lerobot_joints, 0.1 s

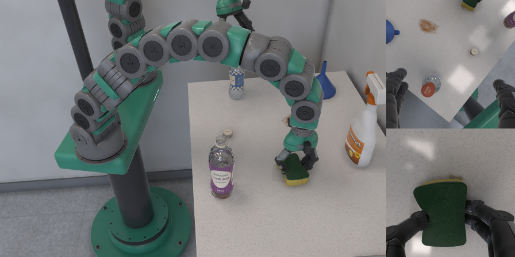R joints 20 15 -9 14 13 26 -33, 703 -304 21, -1 0 -100, 92 39 -1, 36, tips 0 -34 145, 12 20 146, -12 19 146. L joints -27 0 6 22 -3 24 76, 493 0 252, 19 -27 -95, -63 -77 9, 126, tips 0 75 145, 12 -74 147, -12 -74 147. Camera 597 -1087 861, -18 73 -66, 98 18 -6
{"right_j1.pos": 20.4, "right_j2.pos": 14.8, "right_j3.pos": -9.5, "right_j4.pos": 13.8, "right_j5.pos": 13.5, "right_j6.pos": 26.4, "right_j7.pos": -32.5, "right_grip.pos": 29, "right_thumb_x.pos": 0.0, "right_thumb_y.pos": -33.7, "right_thumb_z.pos": 145.2, "right_index_x.pos": 11.5, "right_index_y.pos": 19.6, "right_index_z.pos": 146.2, "right_middle_x.pos": -11.5, "right_middle_y.pos": 19.4, "right_middle_z.pos": 146.1, "left_j1.pos": -26.7, "left_j2.pos": 0.5, "left_j3.pos": 6.2, "left_j4.pos": 22.3, "left_j5.pos": -3.1, "left_j6.pos": 24.3, "left_j7.pos": 76.4, "left_grip.pos": 100, "left_thumb_x.pos": 0.0, "left_thumb_y.pos": 75.1, "left_thumb_z.pos": 145.4, "left_index_x.pos": 11.5, "left_index_y.pos": -74.1, "left_index_z.pos": 146.5, "left_middle_x.pos": -11.5, "left_middle_y.pos": -74.1, "left_middle_z.pos": 146.5}

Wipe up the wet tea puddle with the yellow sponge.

{"right_j1.pos": 20.1, "right_j2.pos": 15.8, "right_j3.pos": -9.8, "right_j4.pos": 12.3, "right_j5.pos": 13.2, "right_j6.pos": 27.2, "right_j7.pos": -30.4, "right_grip.pos": 16, "right_thumb_x.pos": 0.0, "right_thumb_y.pos": -25.3, "right_thumb_z.pos": 144.0, "right_index_x.pos": 11.5, "right_index_y.pos": 13.6, "right_index_z.pos": 144.4, "right_middle_x.pos": -11.5, "right_middle_y.pos": 14.3, "right_middle_z.pos": 145.0, "left_j1.pos": -26.7, "left_j2.pos": 0.5, "left_j3.pos": 6.2, "left_j4.pos": 22.2, "left_j5.pos": -3.1, "left_j6.pos": 24.3, "left_j7.pos": 76.4, "left_grip.pos": 100, "left_thumb_x.pos": 0.0, "left_thumb_y.pos": 75.2, "left_thumb_z.pos": 145.4, "left_index_x.pos": 11.5, "left_index_y.pos": -74.1, "left_index_z.pos": 146.5, "left_middle_x.pos": -11.5, "left_middle_y.pos": -74.1, "left_middle_z.pos": 146.5}
